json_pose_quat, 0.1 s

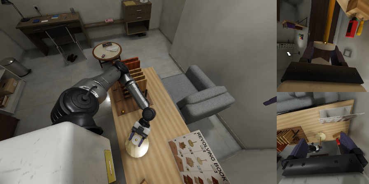R 627 5 640, 0 0 -100, 0 -100 0, 94. L 186 125 297, -68 -56 -47, 64 -77 0, 51. Base. Head 71 58. Camera 182 65 913, 17 50 -85, 95 -33 0
{"right": {"position": [0.627, 0.005, 0.640], "rotation": [0.000, -1.000, 0.000, 0.000], "gripper": 0.094}, "left": {"position": [0.186, 0.125, 0.297], "rotation": [0.174, 0.806, 0.294, -0.484], "gripper": 0.051}, "base": [0.000, 0.000, 0.000], "head": [1.239, 1.009]}

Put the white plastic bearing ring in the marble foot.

{"left": {"position": [0.187, 0.125, 0.280], "rotation": [0.174, 0.806, 0.294, -0.483], "gripper": 0.047}}
